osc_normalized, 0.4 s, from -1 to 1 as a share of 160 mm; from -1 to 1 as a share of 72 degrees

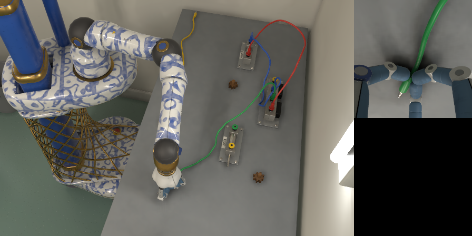R 286 -508 0, -1 1 -100, 47 -88 -1, 5, tips 0 -14 131, 6 4 128, -6 8 129. Base. Camera 243 -1046 1174, 8 57 -82, 99 -14 0

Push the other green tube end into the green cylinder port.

[0.000, 0.000, 0.000, 0.000, 0.000, 0.000, 1.00, 0.000, -0.050, 0.021, 0.056, 0.037, 0.035, -0.056, 0.044, 0.033, 0.000, 0.000, 0.000]
